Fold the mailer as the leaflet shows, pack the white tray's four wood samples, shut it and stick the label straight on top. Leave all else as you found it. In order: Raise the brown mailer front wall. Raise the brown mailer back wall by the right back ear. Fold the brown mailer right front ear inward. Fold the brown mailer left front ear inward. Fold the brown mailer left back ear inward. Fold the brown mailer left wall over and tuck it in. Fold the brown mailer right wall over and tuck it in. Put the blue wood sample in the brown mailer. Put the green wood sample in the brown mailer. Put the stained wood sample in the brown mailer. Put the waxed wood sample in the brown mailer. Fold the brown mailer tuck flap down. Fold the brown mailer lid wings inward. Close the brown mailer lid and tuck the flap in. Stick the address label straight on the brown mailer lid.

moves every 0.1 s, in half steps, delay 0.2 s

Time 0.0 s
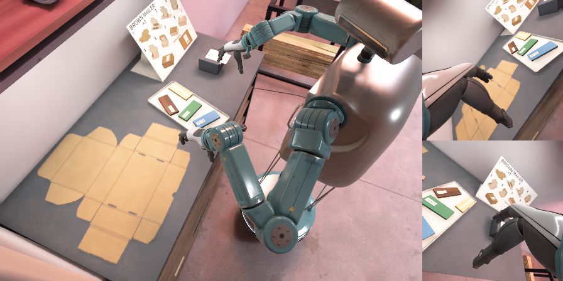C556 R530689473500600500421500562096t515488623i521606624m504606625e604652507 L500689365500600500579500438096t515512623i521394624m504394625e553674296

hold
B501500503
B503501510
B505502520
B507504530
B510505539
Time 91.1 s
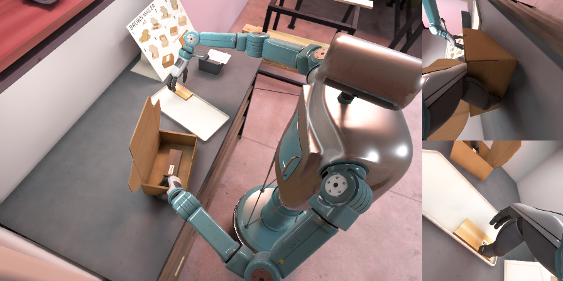C556 R473725477495600503437500422058t515511624i521583625m504583625e558671487 L467734345435576504492498400004t514467624i519449625m505448625e548694273

R498536491 Lt502474490
R498542491
R498532493
R494518492
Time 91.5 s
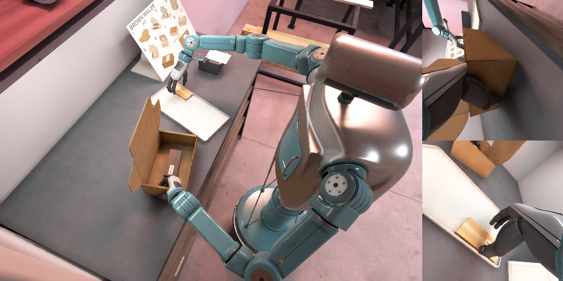C556 R473730476496600503437500422058t515511624i521583625m504583625e557673486 L467734345435576504492498400004t514467624i519449625m505448625e548694273

R487508486
R485508481
R486508483t500504500
R491506489t500505500
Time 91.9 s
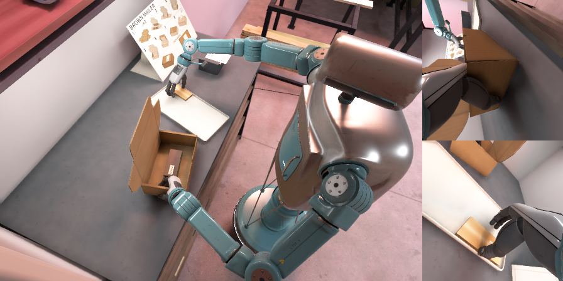C556 R471732474496600504437500422061t515507624i521583625m504583625e555674483 L467734345435576504492498400004t514467624i519449625m505448625e548694273

R495506494t501506500
Rt501506500
Rt501507500
hold
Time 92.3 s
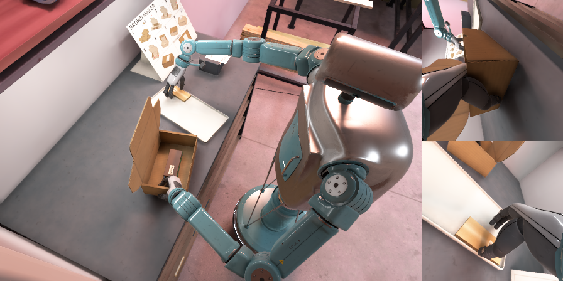C556 R470732472496600504437501422060t515508624i521583625m504583625e553674481 L467734345435576503492498400004t514467624i519449625m505448625e548694273

Rt501507500
hold
R499502498
R497490495
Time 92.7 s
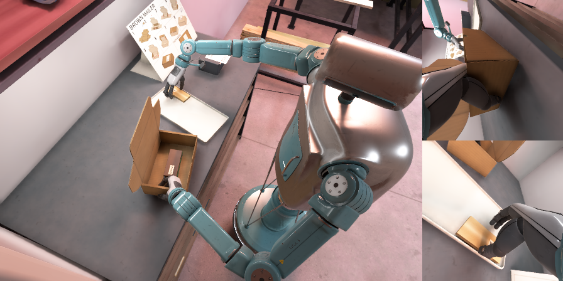C556 R470732472496600504437501422057t515511624i521583625m504583625e553674481 L467734345435576504492498400004t514467624i519449625m505448625e548694273

R496486493t501503501
R495492494t500499501
R495504494t500496500
R497510497
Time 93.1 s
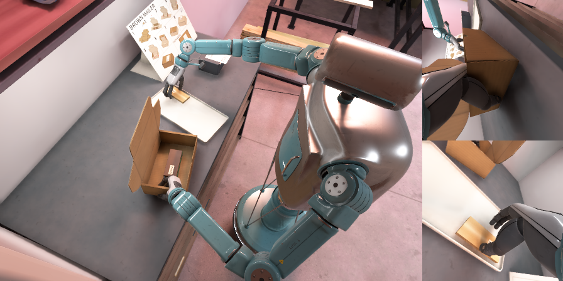C556 R469730471496600504437500422053t516515625i521583625m504583625e553674482 L467734345435576504492498400004t514467624i519449625m505448625e548694273

R495510494
R491506489
R488504484
R487504482 Lt501474489
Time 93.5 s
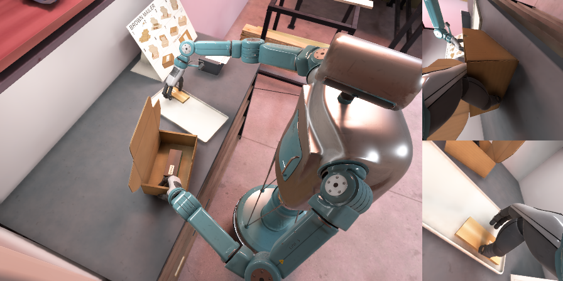C556 R468732470496600503437500422058t515510624i521583625m504583625e552674480 L467734345435576504492498400004t514467624i519449625m505448625e548694273

R488502482t500501500
hold
hold
hold
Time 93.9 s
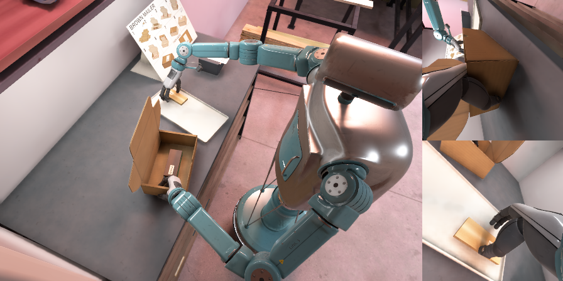C556 R466732466496600504437500422058t515510624i521583625m504583625e550674477 L467734345435576504492498400004t514467624i519449625m505448625e548694273

R500494500t500502500
R502486501498498499500t500500501i500501500m500501500
R508488509498492499500
R514498517500486500500t500499500
R513516514
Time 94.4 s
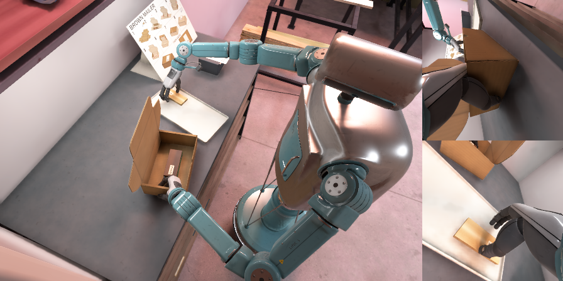C556 R466731466496600503438500422057t515511624i521583625m504583625e550673477 L467734345435576504492498400004t514467624i519449625m505448625e548694273

R505530506500496500500
R500524500
Rt500503500i500497500m500497500
R500502500t500508500i500492500m500491500
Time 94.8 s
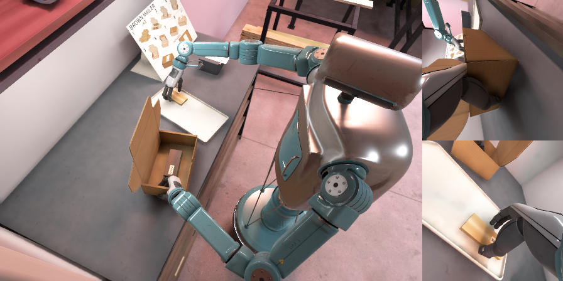C556 R468733469496600503443500418059t515510624i521584625m504584625e550674477 L467734345435576503492498400004t514467624i519449625m505448625e548694273

R500504500t500512500i500488500m500488500
Rt500506500i500496500m500498500
Rt501515498i499492499m500497499
R502506501t502525494i499487497m501494497
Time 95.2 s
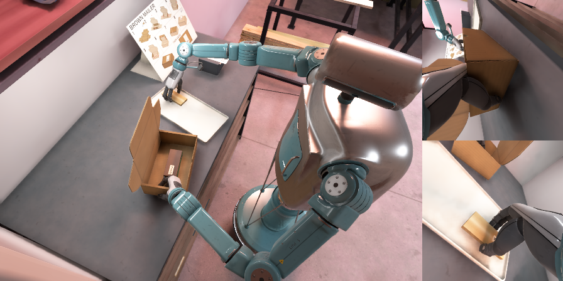C556 R468734469495600503443500418047t515515625i521578625m504577626e549674476 L467734345435576504492498400004t514467624i519449625m505448625e548694273

R502500501t502526494i499485497m501492497
R502476501t502527493i500482496m500489497
R501448498t502525494e511476526
R502432492e514468531
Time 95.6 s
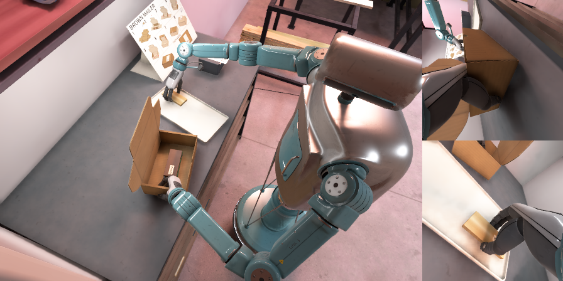C556 R468734469496600503443500418044t515518624i521577625m504578625e549674476 L467734345435576504492498400004t514467624i519449625m505448625e548694273

R505430489t502526494
R507432481
R510440478
R507464483
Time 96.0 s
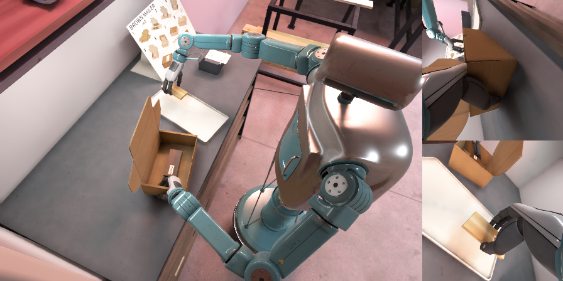C556 R469720467496600503443500418044t515518624i521577625m504577625e552669482 L467734345435576504492498400004t514467624i519449625m505448625e548694273

R502488494
hold
R500500500
hold
R502498494500502500500
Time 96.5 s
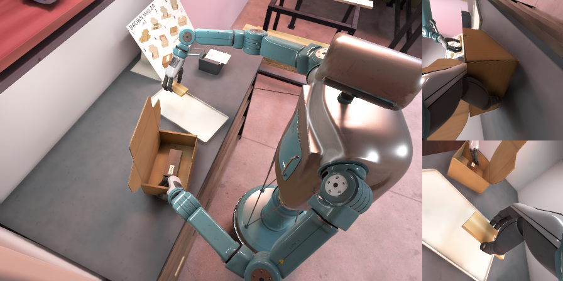C556 R470713464496600503443500418044t515518624i521577625m504577625e554666485 L467734345435576504492498400004t514467624i519449625m505448625e548694273

R515490463500514500500
R529480427500526500500
R537478407500530500500
R533480401500532500500
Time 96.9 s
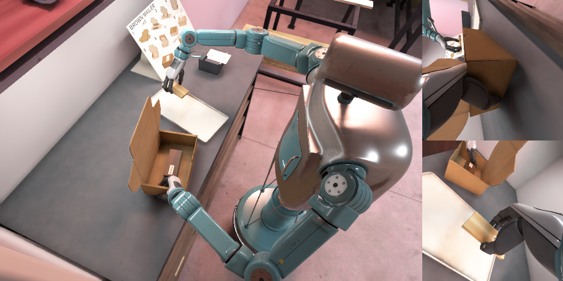C556 R472712459496600504438500422044t515518624i521577625m504577625e556667487 L467734345435576504492498400004t514467624i519449625m505448625e548694273

R525486397498532499500
R517488397498532499500e481494486
R513490396498534499500e467494472
R510490395498534499500
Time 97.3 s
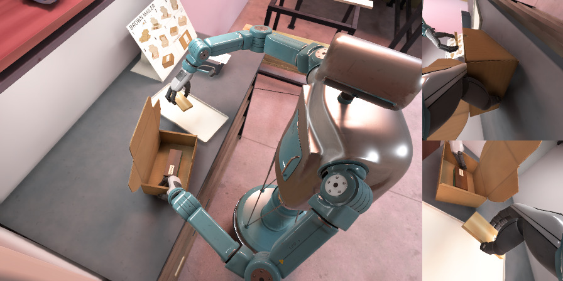C556 R479708438497600505421500438044t515518624i521577625m504577625e559666490 L467734345435576503492498400004t514467624i519449625m505448625e548694273

R505492395498532499500
R499494396498532499500
R494496396500534500500
R494498396500534500500
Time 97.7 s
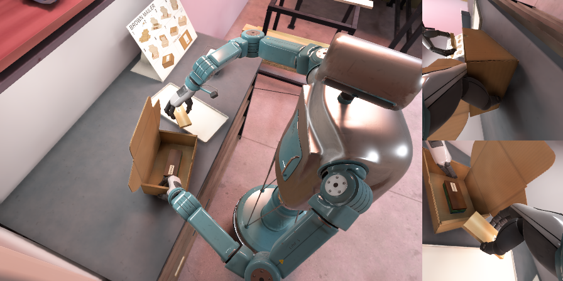C556 R480706416498600505409500459044t515518624i521577625m504577625e551666481 L467734345435576503492498400004t514467624i519449625m505448625e548694273

R492504398499532502500 Lt500474489m500507496
R488508399499532502500e457500396
R483520399500532500500e464500388
R483534408500532500500
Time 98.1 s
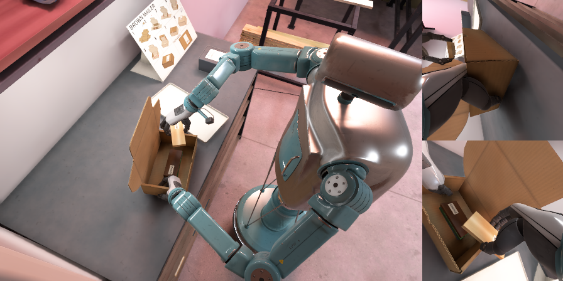C556 R479707393499600505402500482044t515518624i521577625m504577625e539668462 L467734345435576503492498400004t513467624i519449625m504448625e548694273

R488562434500532500500
R492580462498530501500
R496574484499520502500
R497550495500510500500t501520496i499487498m501492499
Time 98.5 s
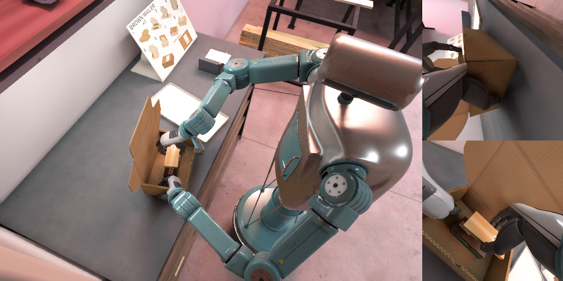C556 R476716377501600505400500507044t515518624i521577625m504577625e534670440 L467734345435576503493498400004t513467624i519449625m504448625e548694273

R500526500t500507499i500496500m500497500
R499510502t500499500i500501500m500501500
Rt500499500i500501500
Rt500499500i500502500m500502500
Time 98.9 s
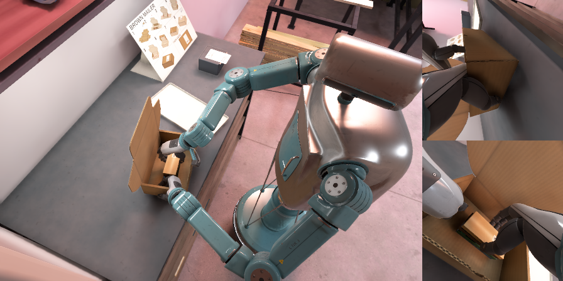C556 R476726375501600505401500514046t515517624i521577625m504577626e536676434 L467734345435576503493498400004t513467624i519449625m504448625e548694273

Rt500498500i500502500m500502500
Rt500494500i500505500m500506500
Rt500493500i500506500m500506500
Rt500495500i500503500m500503500
R500496500499500502500t500504500i500497500m500497500
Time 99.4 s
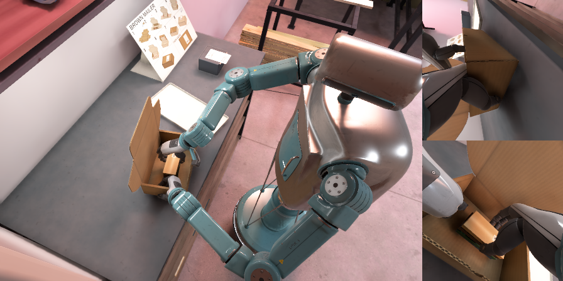C556 R476726375501600505401500514053t515513625i521581625m504581625e536676434 L467734345435576503493498400004t513467624i519449625m504448625e548694273

R502462501500500508500t500511500i500490500m500491500e494480513
R502424501502500515500t500512500i500488500m500488500
R500402500503500520500t500511500i500488500m500488500
R499400502501500519500t500510500i500495500m500495500
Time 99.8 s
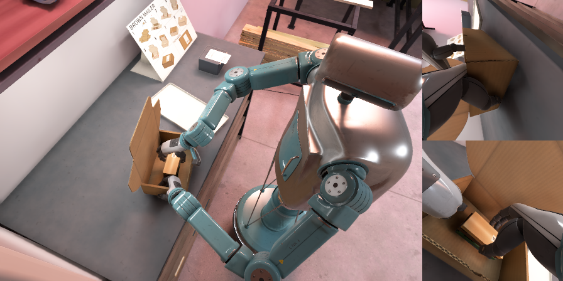C556 R476723375498600505401498513052t515513625i521580625m504580625e535675435 L467734345435576503492498400004t513467624i519449625m504448625e548694273

R498400501501498519500t500503500i500495500m500495500
R495402503501498519500t500504500m500496500e490452512
R493402504501500519500t500505498i500495499m500497499
R492402506503500520500t500502500i500499500m500498500
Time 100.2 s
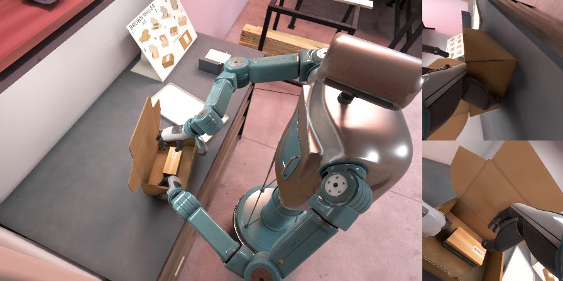C556 R475702376484599506402483513029t515525625i521569625m504570625e533667438 L467734345435576503492498400004t513467624i519449625m504448625e548694273

R488402505503500520500
R484404504501500519500
R480406505500500521500e499452504
R473408509500500521500e499450502
